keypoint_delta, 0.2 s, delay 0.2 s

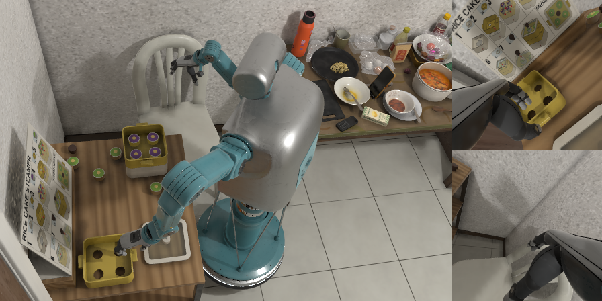R -5 1492 1416, 0 100 0, -88 0 47, 96, tips 15 -12 123, 21 106 124, 4 106 125. L -135 1525 646, 0 100 0, 98 0 19, 43, tips 15 -18 124, 24 -76 125, 6 -76 125. Base. Camera 1624, 9 81 57, 99 -12 0

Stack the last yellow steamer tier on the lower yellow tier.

R500500500 L500535500488500497512500502t500494500i500506500m500508500 B500500500
